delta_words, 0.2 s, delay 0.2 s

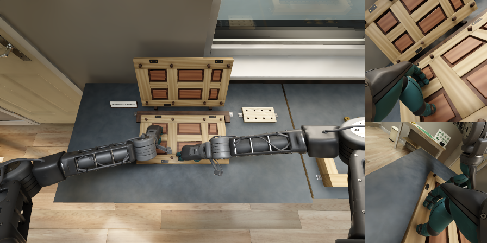R 31 746 105, -1 100 0, -100 -1 8, 46, tips 16 16 124, 24 77 125, 7 77 125, -10 40 66. L -116 742 195, -1 99 -10, -1 -10 -99, 51, tips 15 -14 124, 23 -79 125, 6 -82 126, -10 -41 66. Base. Head 0 69. Camera 786, 0 93 36, 100 0 0

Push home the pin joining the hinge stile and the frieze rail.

R right 2 down 7 near 1 tipleft 1 open 1t494500500i500499500m499500500r500500500 L down 8 near 9 tipnear 2 open 1t500500500i500500500m501500502r500500500 B500500500 E500500
